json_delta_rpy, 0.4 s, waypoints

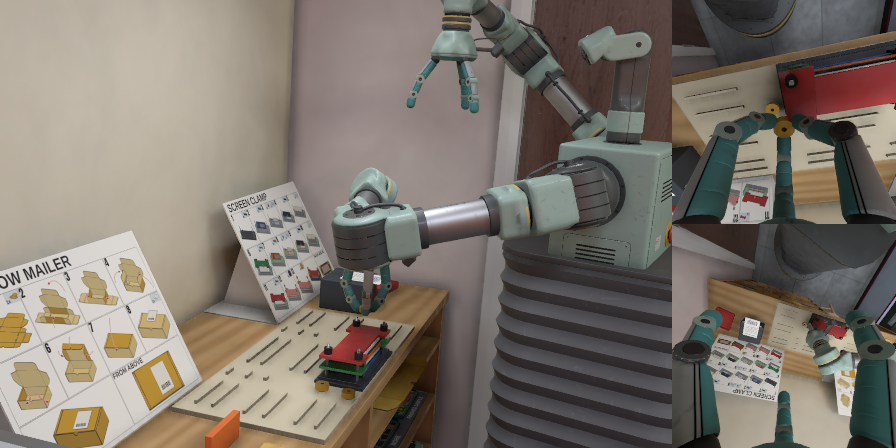R 381 2 512, 0 0 -100, 0 100 0, 142, tips 0 -82 147, 71 41 147, -71 41 147. L 444 199 102, 0 1 -100, -54 84 0, 19, tips 0 18 146, 15 -9 146, -15 -9 147. Base. Camera -282 1517 577, 51 -84 -20, -85 -53 6

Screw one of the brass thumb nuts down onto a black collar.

{"right": {"position": {"x": 0.2, "y": -0.5, "z": 0.0}, "rotation": {"roll": 0.0, "pitch": 0.1, "yaw": 0.0}}, "left": {"position": {"x": 6.7, "y": 19.8, "z": 5.3}, "rotation": {"roll": -0.1, "pitch": 0.1, "yaw": 15.5}, "grip": 0.03, "thumb": {"thumb_x": 0.0, "thumb_y": -7.9, "thumb_z": -3.3}, "index": {"index_x": -10.3, "index_y": 6.5, "index_z": -5.0}, "middle": {"middle_x": 11.0, "middle_y": 6.4, "middle_z": -5.5}}, "base": {"forward": 0.1, "left": 0.1, "turn_left": 0.0}}
